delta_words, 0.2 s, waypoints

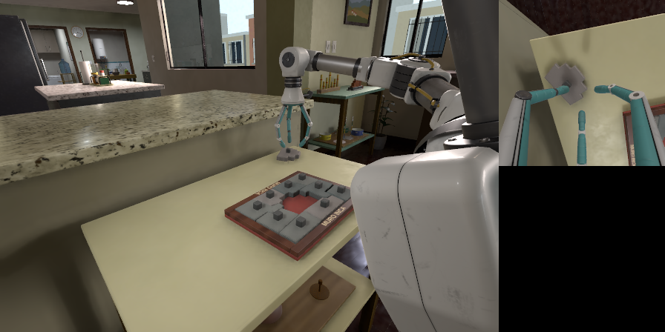R 148 294 899, 0 100 -1, 3 -1 -100, 59, tips 0 -36 200, 31 18 199, -31 18 199. Base. Camera 1104, -1 39 92, 100 4 0

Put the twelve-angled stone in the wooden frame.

R left 5 down 13 away 41 tipaway 1 cw 19 close 1t500500500i500500500m500500500 B500501500
